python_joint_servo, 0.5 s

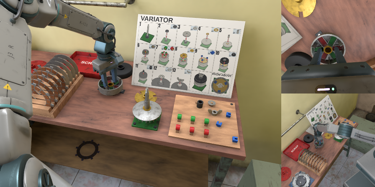R joints -54 65 -42 77 47 55 101, 592 311 36, 0 0 -100, -99 17 0, 39. Torso joints 500. Camera 72 -212 578, 63 44 -64, 56 -83 -2
arm.servo_j([-0.942, 1.134, -0.729, 1.352, 0.824, 0.966, 1.771])
arm.gripper.move(0.039)
torso.move(0.500)

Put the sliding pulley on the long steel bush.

arm.servo_j([-0.937, 1.145, -0.723, 1.348, 0.828, 0.957, 1.769])
arm.gripper.move(0.019)
